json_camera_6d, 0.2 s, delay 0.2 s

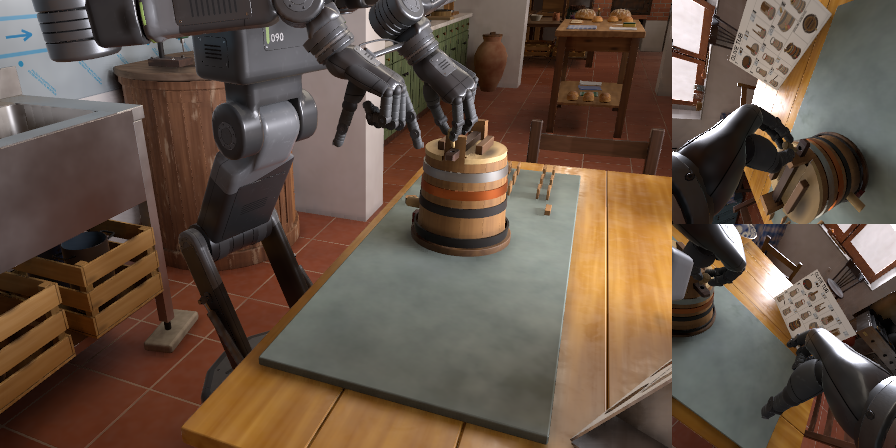R 61 -123 815, 3 91 41, 98 6 -21, 72, tips 15 -12 123, 15 106 124, 6 44 74, -10 40 66, -21 39 60. L 205 -167 992, 23 71 67, -67 -38 64, 6, tips 15 -35 124, 24 -57 126, 5 -56 124, -10 -43 56, -22 -41 51. Base. Camera 1315, -2 -91 -41
{"right": {"position": [0.061, -0.123, 0.815], "rotation": [0.214, -0.406, 0.888, 0.976, 0.060, -0.208], "gripper": 0.072, "thumb": [0.015, -0.012, 0.123], "index": [0.015, 0.106, 0.124], "middle": [0.006, 0.044, 0.074], "ring": [-0.010, 0.040, 0.066], "little": [-0.021, 0.039, 0.060]}, "left": {"position": [0.205, -0.167, 0.992], "rotation": [-0.706, 0.596, -0.382, -0.668, -0.383, 0.638], "gripper": 0.006, "thumb": [0.015, -0.035, 0.124], "index": [0.024, -0.057, 0.126], "middle": [0.005, -0.056, 0.124], "ring": [-0.010, -0.043, 0.056], "little": [-0.022, -0.041, 0.051]}, "base": [0.000, 0.000, 0.000]}

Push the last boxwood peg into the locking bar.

{"right": {"position": [0.061, -0.123, 0.815], "rotation": [0.214, -0.405, 0.889, 0.976, 0.061, -0.208], "gripper": 0.071, "thumb": [0.015, -0.012, 0.123], "index": [0.015, 0.105, 0.123], "middle": [0.006, 0.044, 0.074], "ring": [-0.010, 0.040, 0.066], "little": [-0.021, 0.039, 0.060]}, "left": {"position": [0.203, -0.159, 0.993], "rotation": [-0.712, 0.583, -0.391, -0.667, -0.387, 0.637], "gripper": 0.000, "thumb": [0.016, -0.041, 0.123], "index": [0.023, -0.052, 0.124], "middle": [0.005, -0.054, 0.122], "ring": [-0.010, -0.043, 0.056], "little": [-0.021, -0.042, 0.052]}, "base": [0.000, 0.000, 0.000]}
